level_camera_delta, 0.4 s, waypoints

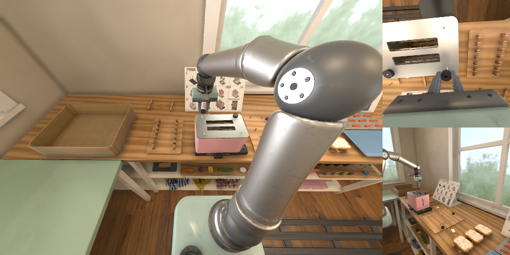R 60 438 475, 0 100 0, -100 0 -3, 24. Base. Camera 1481, 0 77 64, 100 0 0

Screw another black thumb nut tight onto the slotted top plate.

R497512498500496500492 B500499500
